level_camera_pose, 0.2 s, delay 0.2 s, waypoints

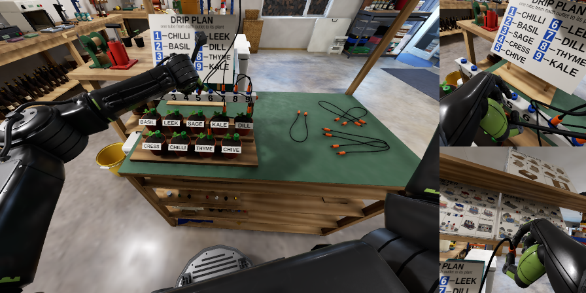R 98 -93 517, -25 47 85, 36 -77 53, 2, tips 20 33 107, 20 56 108, 6 45 63, -10 43 56, -22 42 51. L -74 274 558, 46 70 54, 76 0 -65, 14, tips 17 -27 107, 17 -67 108, 7 -43 74, -10 -40 66, -21 -39 59. Base. Camera 492, 0 74 67, 100 0 0
R524477379475547585536423553002t500500500i500500500m500500500r500500500l500500500 L482568389546570554576500435014t500500500i500500500m500500500r500500500l500500500 B500500500

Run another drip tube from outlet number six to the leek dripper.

R524473378477542588531418548000t500507497i500492495m500499500r500499500l500500501 L482568390546570554576500435013
